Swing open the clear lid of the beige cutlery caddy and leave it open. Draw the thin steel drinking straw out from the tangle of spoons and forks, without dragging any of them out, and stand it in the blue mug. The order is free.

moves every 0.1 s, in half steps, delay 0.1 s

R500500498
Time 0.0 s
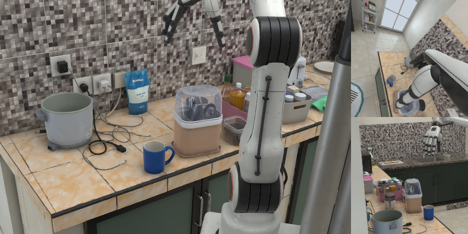C526 R520584556500600500402500518136t521485675i530648677m506649678r482650673l460647646e556557459

Ri499500500m500498500
Ri497500500m500473498r500485502l500497502
Ri494500500m501437479r501441491l502469509
Ri493500499m502422446r502416458l509424494
Rm503443438r503428424l511413455
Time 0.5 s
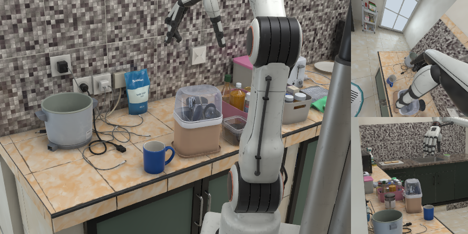C526 R520584556500600500402500518119t521485675i525648677m506602667r483610671l461628653e556557459

Rm502475455r501466432l506444432
Rm501495482r501493463l502483450
Rm500498491r501500491l501500480
Ri499501500m500500494r501500498l501501494
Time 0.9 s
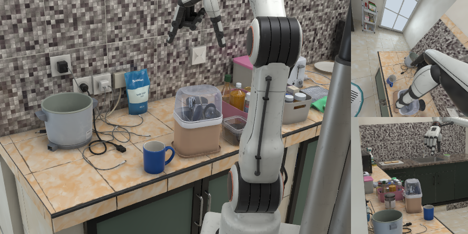C526 R520584556500600500402500519097t521484675i522643678m509562611r485557595l469554590e556557459

R500502500498502498500t500506501i499496500l501501495
R500506500498506498500t500511501i500490500
R502514498493512495500t500513501i500488500
R503522495488520492500t500513500i500489500
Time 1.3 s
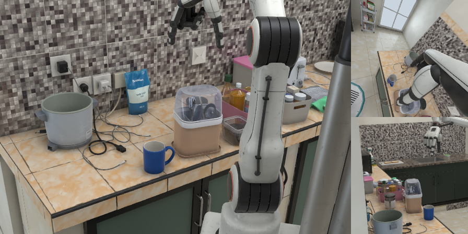C526 R520585556501600498402501522085t522493676i521635678m509562606r486557594l470555585e556557459

R506532497484528489500t500513500i500488500
R508538497481534487500t500513500i500488500
R508544497481540485500t500513500i500489500
R508548497481542483500t500512500i500488500
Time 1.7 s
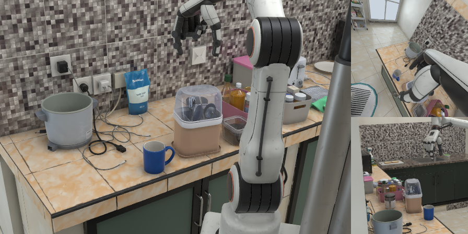C526 R522593554508598483410514542061t522509677i521621678m509562606r486557594l470555585e556557458

R510550498481544483500t500511500i500488500
R510548500483544483500t500510500i500488500
R510546500487544484500t500510500i500488500
R508546501489544484500t500509500i500495500
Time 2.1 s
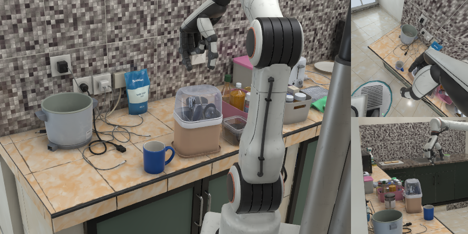C526 R525604553511593465432533566041t522522677i522606678m509562606r486557594l470555585e556557458

R508548501491546483500t500510500i500494500
R509548502494546481500t500502500i500495499m500500499r500500499l500500499
R511544504497546482500t501512498i502482497m500500496r500501497l500501497
R511544506499546482500t500502500i500499500m500501500r500501500l501500500
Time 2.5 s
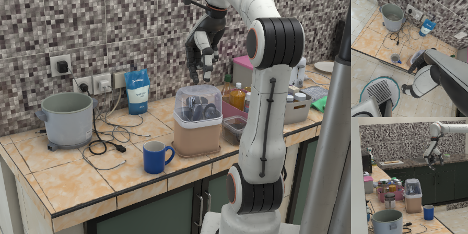C526 R527614553509589455464545582028t522531677i522599678m509562605r486557594l470555585e557557457

R512544508503546483500t500508499i500494499m500500499r500500499l501500499
R512544510505546483500t499498501i498508501m500500503r500500502l501499501
R512542512509546484500m500500501
R513542514511546484500r500500501l500500501
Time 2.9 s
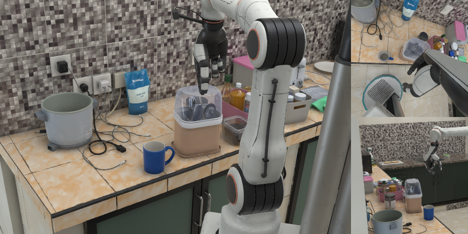C526 R529624555503588453501547589020t522536676i522595677m509562605r486557593l470555584e557557456

R511542516514546485500
R512540518518544487500
R512536520522542488500
R510532523524540487500
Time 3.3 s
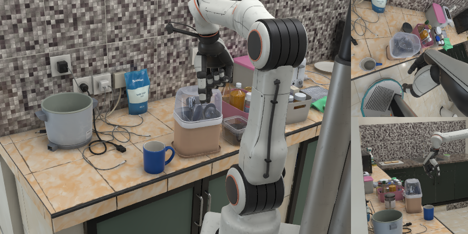C526 R532634560498593463537535586024t521535677i521598678m509562605r486557594l470555585e557557456

R508532523527540491500
R505532526529540495500
R505528526532538496500
R501524526534536496500
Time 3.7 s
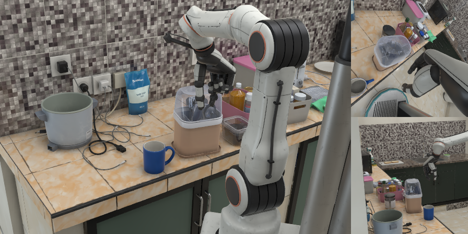C526 R534641567495599484563515576024t521535677i521598678m509562605r486557594l470555585e558557454

R500520524532530498500
R498516521527524501500
R499512514521518502500
R498506509512510500500
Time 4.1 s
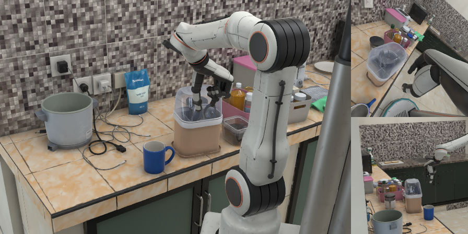C526 R534645573495600507578500562024t521535677i521598678m509562605r486557594l470555585e558557454

R499502504506504499500
R500500500502502500500
hold
hold
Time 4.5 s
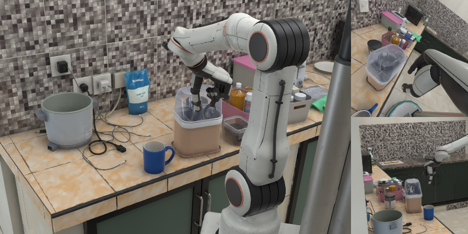C526 R534646575496599511580497559024t521535677i521598678m509562605r486557594l470555585e558557455

R500500500
R497504505
R494508511
R490514520
R485518529
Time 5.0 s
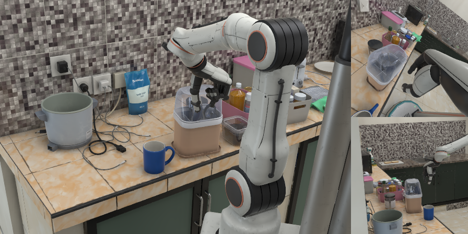C526 R533647576496599511580497559024t521535677i521598678m509562605r486557594l470555585e557557456

R485516531
R487508527
R491496520502498500500
R493486516500494500500
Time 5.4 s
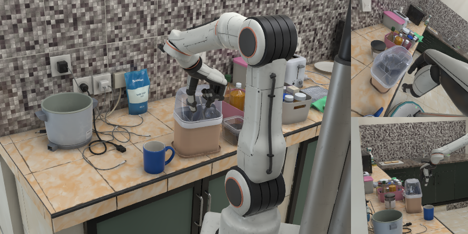C526 R530650582496599511580497559024t521535677i521598678m509562605r486557594l470555585e553558464

R494474513500492498500
R495468515500490498500
R494462521500486498500
R493458526498484498500
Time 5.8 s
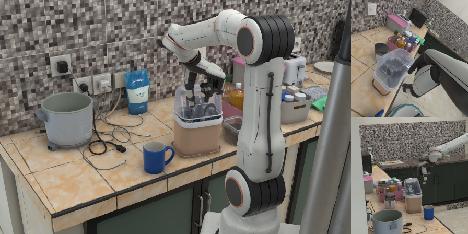C526 R529645586496599510577496564024t521535677i521598678m509562605r486557594l470555585e553558465

R490454532497482496500i500501501
R487456539497482496500
R485460541498480498500
R484466546498480498500
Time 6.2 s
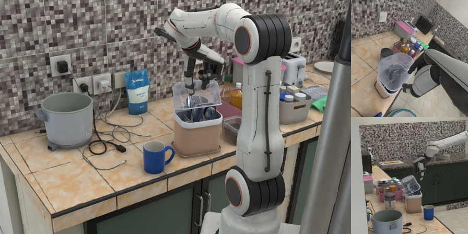C526 R527636593498600507568497573024t521534677i521599678m509562605r486557594l470555585e552558468

R486472547498480498500
R485476550498480498500
R483482550498480498500
R483486552498478498500i500500499
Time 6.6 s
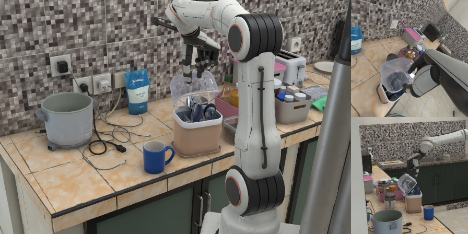C526 R523630603499600503556498583025t521534677i522599679m509562605r486557594l470555585e549559476

R489490549498480500500i500499499
R496490543496482503500
R513490526493486507500
R528490511490488510500
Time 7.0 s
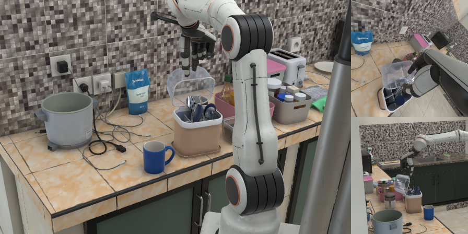C526 R521627614499600499542502591024t521534677i522598678m509562605r486557594l470555585e547562485

R542490496488492512500
R543490492488494512500
R535492489490496510500
R521494494493498507500
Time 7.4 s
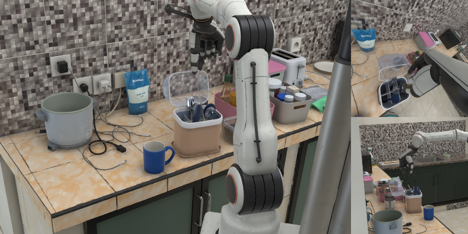C526 R528626614492599489535514593024t521534677i522598678m509562605r486557594l470555585e550563488

R509498494
R504498497
hold
hold
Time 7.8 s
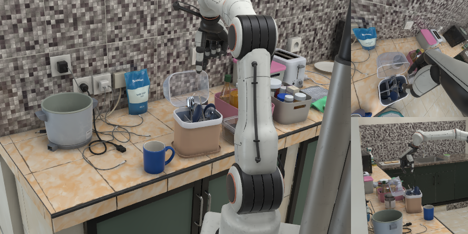C526 R531625613488598485533518593024t521534677i522598678m509562605r486557594l470555585e551563489

hold
hold
R499498496
R499498494
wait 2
